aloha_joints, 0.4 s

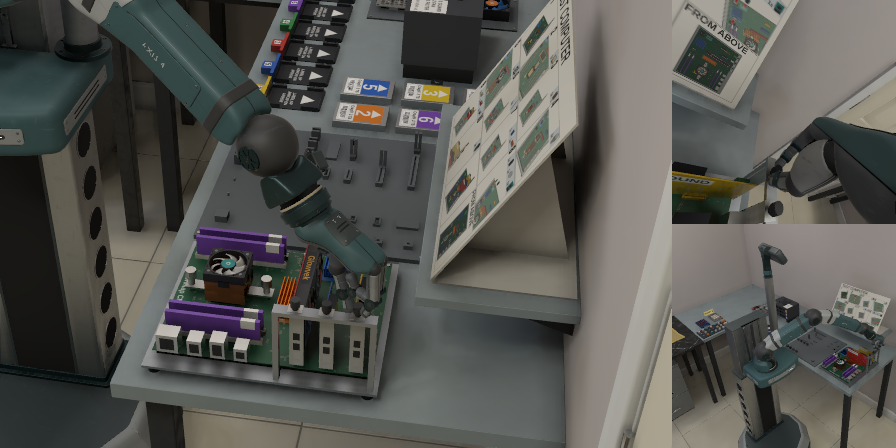R joints -64 55 66 17 0, 374 685 150, 4 8 -100, 43 90 9, 2, tips 14 34 125, 17 56 125, 6 45 70. Torso joints 624. Base. Camera 1377 802 1040, -79 -12 -60, -16 99 2
[-1.121, 0.968, 1.152, 0.290, -0.002, 0.02, 0.014, 0.034, 0.125, 0.017, 0.056, 0.125, 0.006, 0.045, 0.070, 0.624, 0.000, 0.000, 0.000]

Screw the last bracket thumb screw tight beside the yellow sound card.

[-1.121, 0.967, 1.152, 0.289, -0.002, 0.09, 0.014, 0.029, 0.124, 0.017, 0.062, 0.124, 0.006, 0.045, 0.069, 0.624, 0.000, 0.000, 0.000]
